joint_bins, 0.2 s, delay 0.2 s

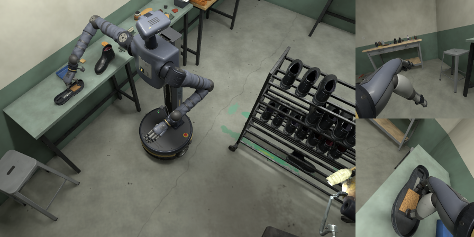R joints 58 89 -85 102 76 -26 11, 472 -475 892, 2 0 -100, 99 15 2, 39, tips 15 10 124, 15 83 125, 6 44 74, -10 41 65, -22 40 59. L joints -51 12 10 134 45 -17 -1, 329 229 868, 51 -40 -76, -86 -26 -44, 96, tips 15 12 123, 21 -106 124, 4 -106 125, -13 -107 122, -28 -104 102. Torso joints 733. Base. Camera 727 903 2283, -37 -38 -85, -70 71 -1

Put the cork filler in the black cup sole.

127 130 128 130 128 129 128 104 128 128 128 128 128 128 128 128 128 128 128 128 128 128 128 128 128 128 128 128 128 128 255 128 128 128 128 128 128 128 128 128 128 128 128 128 128 128 128 128 128 128
